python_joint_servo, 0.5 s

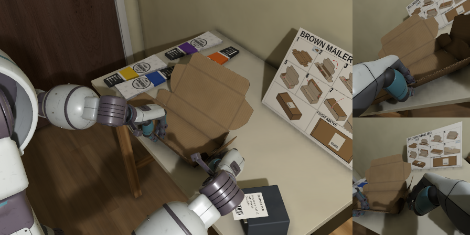R joints 2 18 12 115 59 -67 12, 529 -231 870, 2 70 -71, 100 -2 0, 0, tips 19 52 151, 31 64 155, 6 66 154. L joints 28 28 -58 121 -14 -89 71, 507 20 822, 15 1 -99, -97 -18 -15, 0, tips 17 -43 152, 31 -59 153, 5 -64 153. Torso joints 550. Base. Camera 26 -799 1762, 42 61 -67, 79 -61 -7
right.servo_j([0.032, 0.311, 0.204, 2.000, 1.031, -1.172, 0.214])
right.gripper.move(0.000)
right.move_thumb(0.019, 0.052, 0.151)
right.move_index(0.031, 0.064, 0.155)
right.move_middle(0.006, 0.066, 0.154)
left.servo_j([0.486, 0.486, -1.016, 2.107, -0.240, -1.555, 1.243])
left.gripper.move(0.000)
left.move_thumb(0.017, -0.043, 0.152)
left.move_index(0.031, -0.059, 0.153)
left.move_middle(0.005, -0.064, 0.153)
torso.move(0.550)
base.move(0.000, 0.000, 0.000)

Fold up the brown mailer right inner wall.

right.servo_j([0.037, 0.262, 0.138, 2.008, 0.950, -1.137, 0.237])
right.move_thumb(0.021, 0.053, 0.151)
right.move_index(0.030, 0.063, 0.154)
left.servo_j([0.486, 0.488, -1.018, 2.089, -0.241, -1.541, 1.245])
left.move_thumb(0.024, -0.064, 0.145)
left.move_index(0.029, -0.046, 0.147)
left.move_middle(0.006, -0.057, 0.149)
torso.move(0.548)
